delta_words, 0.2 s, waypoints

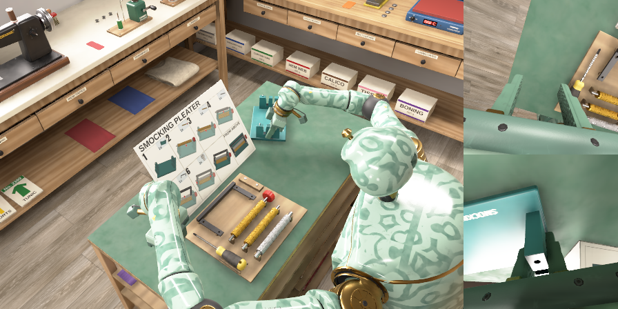R 104 1066 1156, -35 94 4, -11 1 -99, 16. L -185 915 563, 0 100 0, 49 0 87, 52. Base. Camera 1097, -3 71 70, 100 4 0

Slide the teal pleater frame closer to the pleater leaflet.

R right 31 up 1 near 25 ccw 9 tipright 1 close 16 L right 2 up 1 near 2 tipaway 0 B500500500
